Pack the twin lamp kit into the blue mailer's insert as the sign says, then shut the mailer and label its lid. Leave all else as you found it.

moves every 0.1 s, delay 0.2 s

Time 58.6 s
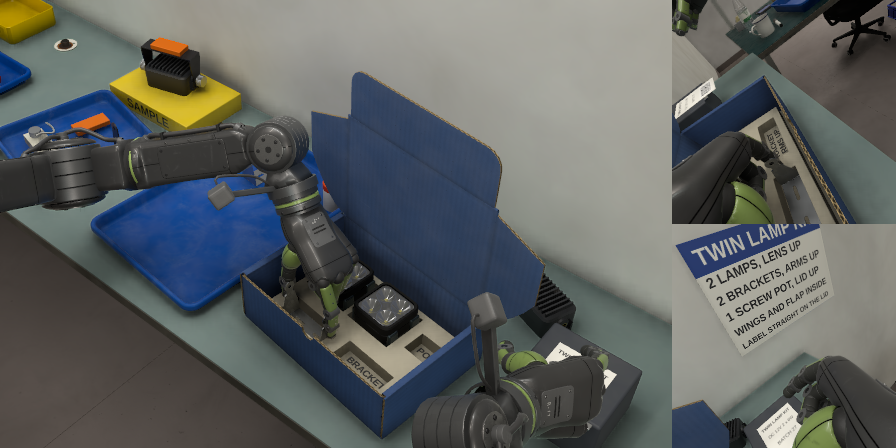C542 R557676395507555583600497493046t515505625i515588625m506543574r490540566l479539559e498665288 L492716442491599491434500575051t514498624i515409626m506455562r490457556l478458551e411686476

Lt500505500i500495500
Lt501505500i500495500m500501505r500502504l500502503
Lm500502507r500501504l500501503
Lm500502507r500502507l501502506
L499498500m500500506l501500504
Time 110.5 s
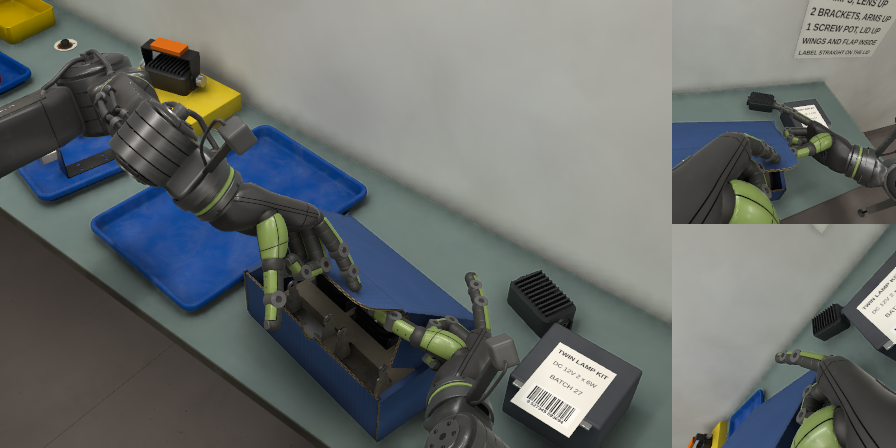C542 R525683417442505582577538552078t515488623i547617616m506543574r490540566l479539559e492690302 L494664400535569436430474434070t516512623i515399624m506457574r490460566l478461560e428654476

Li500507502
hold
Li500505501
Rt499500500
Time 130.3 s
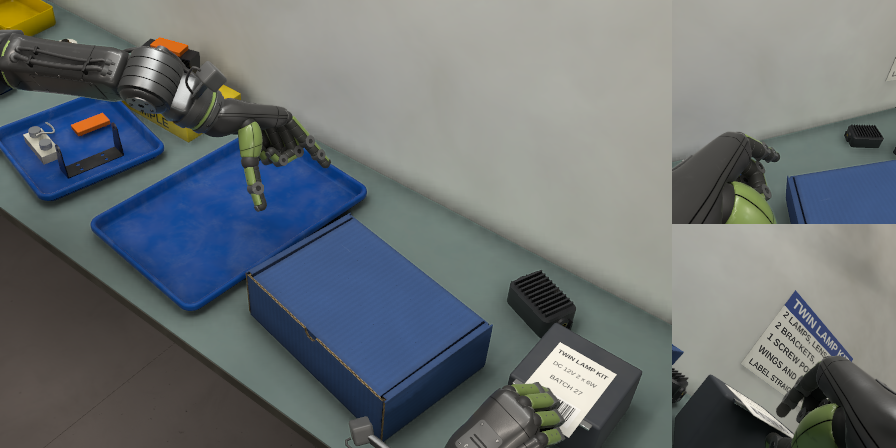C542 R560706397572550548542414528008t515530624i515563626m506544574r490540566l478539560e473711303 L486685469544579457430500428072t516512623i515394624m506457574r490460566l478461560e374654494

R500499499501500500500
hold
hold
hold
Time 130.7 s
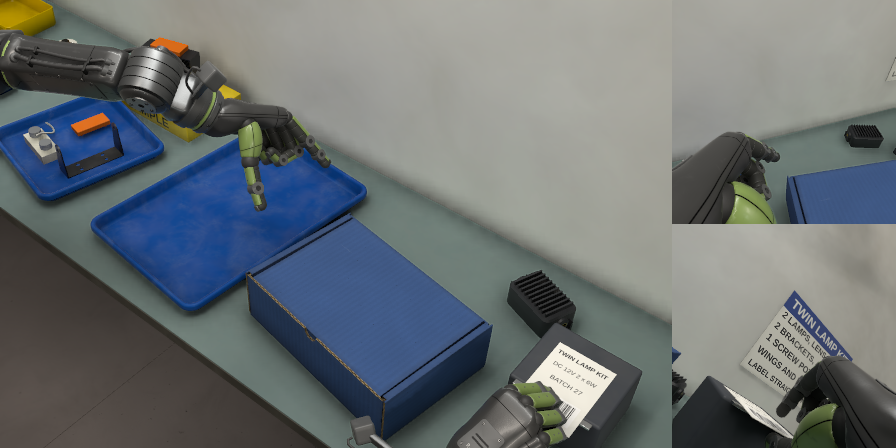C542 R560706397572550548542413527008t515530624i515563626m506544574r490540566l478539560e473711304 L486685469544579457430500428072t516512623i515394624m506457574r490460566l478461560e374654494

Rt500506500i500495500
hold
Rt500506500i501494500
Rt500505500i501494500
Rt500505500i501494500
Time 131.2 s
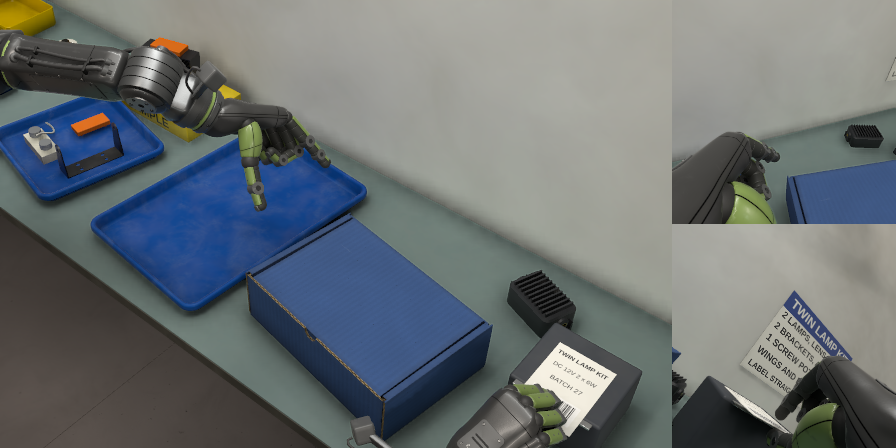C542 R560706397572550548542413527000t515536625i516558626m506544574r490540566l478539560e473711304 L486685469544579457430500428072t516512623i515394624m506457574r490460566l478461560e374654494

Rt500505500i501494500
Rt500501499i500497499
Rt501505498i501493497m500500499r500500499l501500499
Rt501510496i501491496m500500497r500500497l501500497
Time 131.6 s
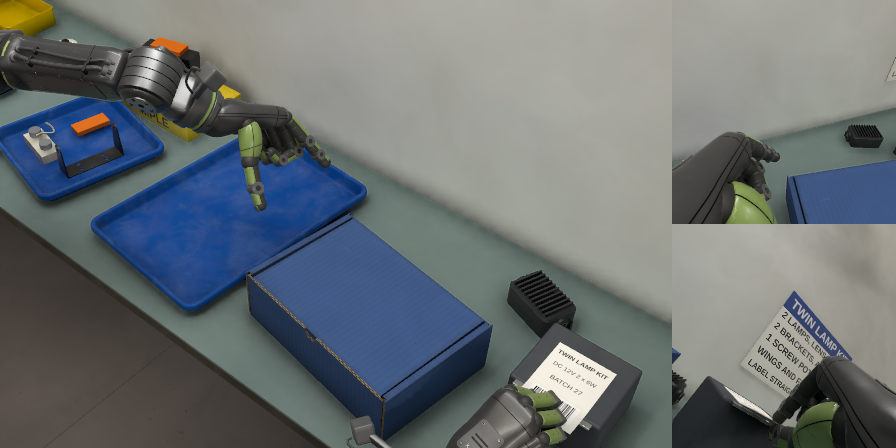C542 R560706397572550548542413527000t515539625i517553626m506544574r490540566l478539560e473711304 L486684469544578457430500428072t516512623i515394624m506457574r490460566l478461560e374654494

Rt502513495i502491496
Rt501513495m500500497r500500497l501500497
Ri501492496m500500497r500500497l501500497
Rt501512496i501492496m500500497r500500497
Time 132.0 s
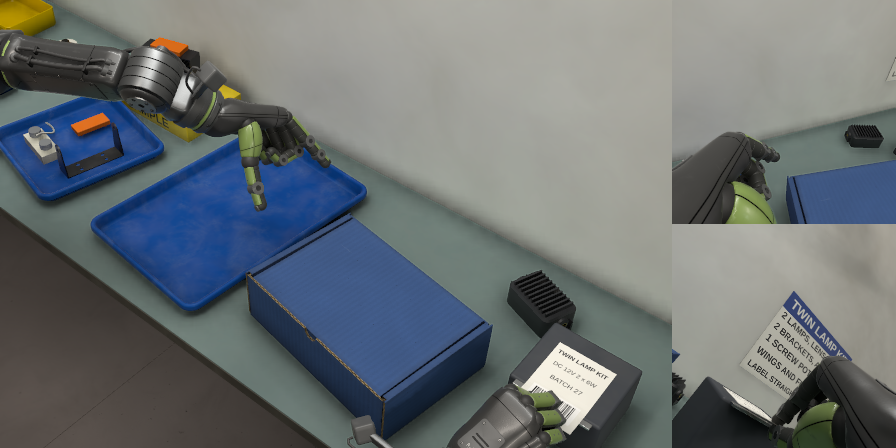C542 R560705397572550548542413527000t515539624i517551625m506544571r490540563l479539557e473711304 L486685469544578457430500428072t516512623i515394624m506457574r490460566l478461560e374654494

hold
R499499499t501511496m500500497r500500497l500500498 Lt499487502i500506502
R499495499 Lt499482502i500511502
R499490499 Lt500484501i500512501
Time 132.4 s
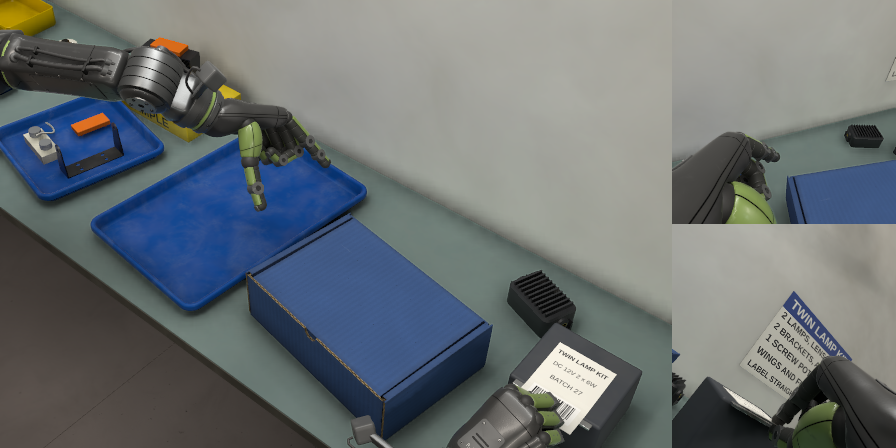C542 R560705397572550548542413527000t515539624i517551625m506544568r491540560l479539554e473711304 L486685469544578457430500428068t515509623i515396624m506457574r490460566l478461560e374654494

R498481498t501513496i501493497m500500497r499501498l500501499 Lt500488500i500511500
R498473498 Lt500488500i500510500
R498469498t502511496i501494497m500501498l500501499 Lt500485500i500511500
R498467500 Lt500487500i500511500
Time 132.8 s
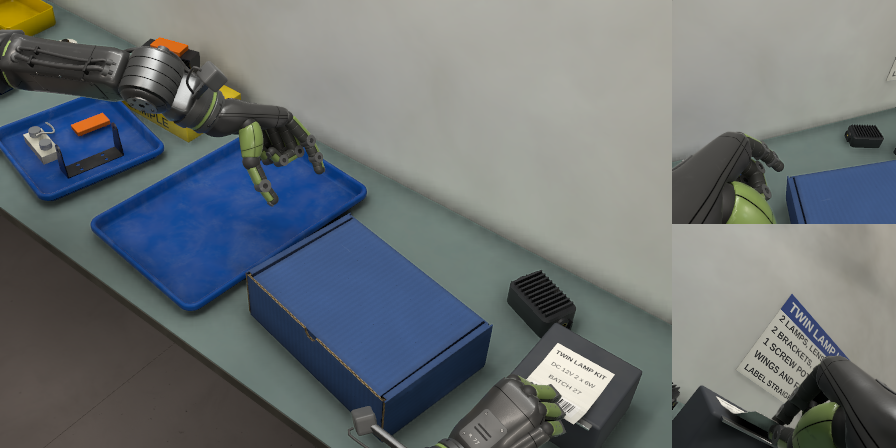C542 R560698397572550548542413527000t515540624i517550625m506544564r490540557l479540552e477707301 L486685469544578457430500428041t515490625i515411626m506457574r490460566l478461560e374654494

R495467503i501494497m500501499r500502499l500501499e518480495 Lt500490500i500511500
R489469508499501501500e516483500 Lt500492500i500512500
R478476515499502501500e509493510 L499499499t500499500i500513500
R468483522499502501500e503503519 Lt500497500i500506500
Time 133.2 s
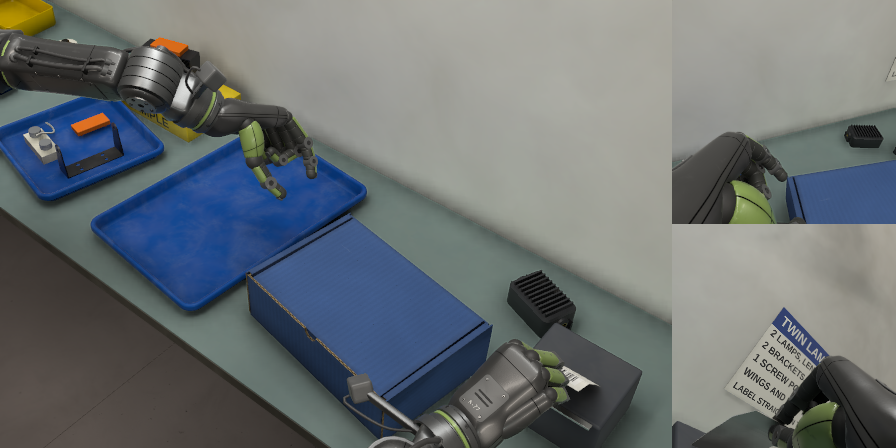C542 R558684399572551547543414527000t515539624i517549625m506545563r490542556l478541551e484699300 L486684469544579457430500428019t515475625i515426626m506457574r490460566l478461560e374654494

R462488526499503501500e499508527 Lt500499499i500502499
R460491529499503501500e496510533 Lt501492498i501506498m500500499r500500499l500500499
R459493530500503501500e493511537 Lt500499500i500502500m499500500r500500501l501500500
R459495529500504500500e491511539 Lt500495499i500507499m500500499r500500499l501500499
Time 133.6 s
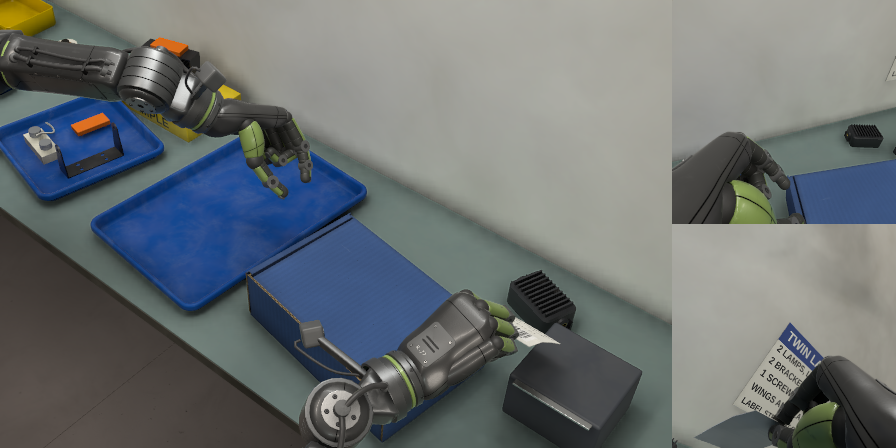C542 R542679410573553544545415527000t515539624i517549625m506545563r490542556l478541551e484702311 L486684469544579457430500428012t515472624i516434625m506456574r490460566l478461559e374654494

R459496529500504499500 Lt501490497i502512497m500500497r500500497l501499498
R460497530501504499500 Lt500501500i500499500m500500501r500500501l500500501
R460498530501504499500 Lr500500501l500500501
R461499528501503498500e482505538 Lt499507502i498492502r500500502
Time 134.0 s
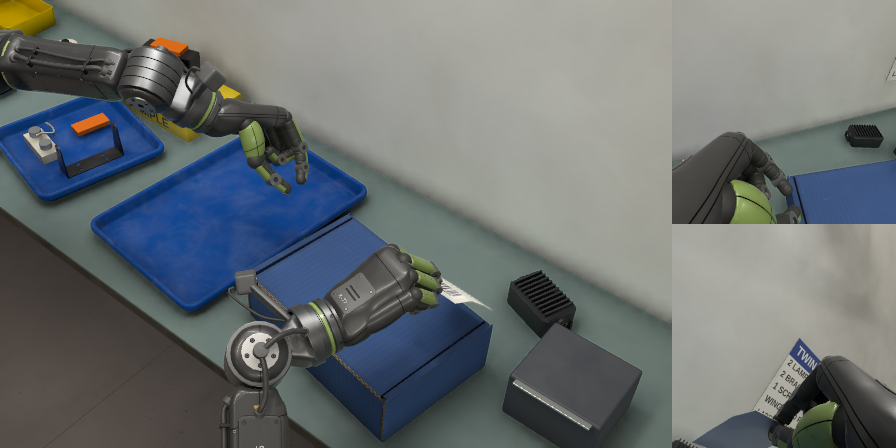C542 R524678424576552539546415524000t515539624i517549625m506545563r490542556l478541551e478707329 L486685469544578457430500428000t516465622i517443623m506457572r490460564l479461558e374654494

R466502524500503499500e484502531
R475504518500502499500e486502523
R485506510e490502512
R494506503e495502504
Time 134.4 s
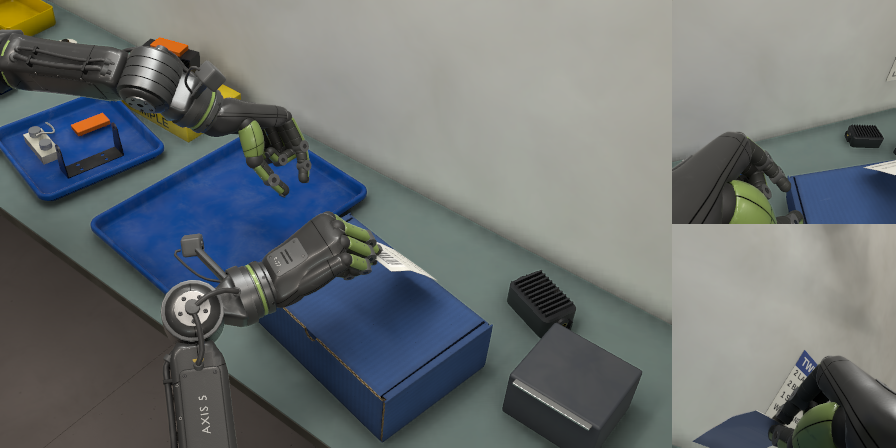C542 R509679435579550536545413521000t515539624i517549625m506545563r490542556l478541551e470709343 L486684469544578457430500428011t515472624i515435625m506457575r490460566l479461559e374654494

R498502500501500500500e498500502
hold
hold
hold
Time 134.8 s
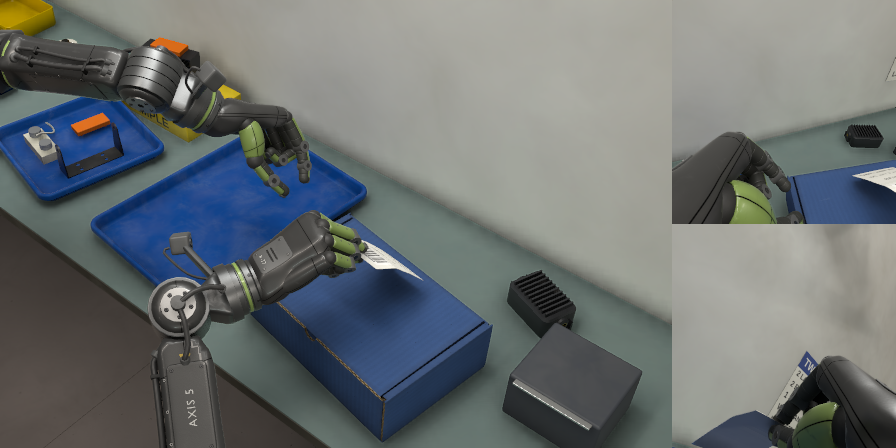C542 R508680436579550536545413521000t515539624i517549625m506545563r490542556l478541551e469710343 L486684469544578457430500428011t515472624i515435625m506457575r490460566l479461559e374654494

hold
R500499498
hold
R500500498
Rt503512496i501495497r500501499l500501500
